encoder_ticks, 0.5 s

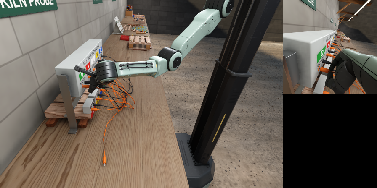R joints -39 48 50 -54 -106 128, 723 261 211, 47 -16 -87, -6 -99 15, 0, tips 22 45 128, 25 64 129, 8 52 83, -13 49 74. Torso joints 749. Base. Camera 491 939 622, -3 -85 -53, -100 0 6
1609,2598,2614,1437,846,3503,0,22,45,128,25,64,129,8,52,83,-13,49,74,749,0,0,2048

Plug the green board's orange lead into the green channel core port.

1615,2619,2574,1441,860,3515,0,24,58,122,28,52,123,8,53,76,-13,50,68,749,0,0,2048
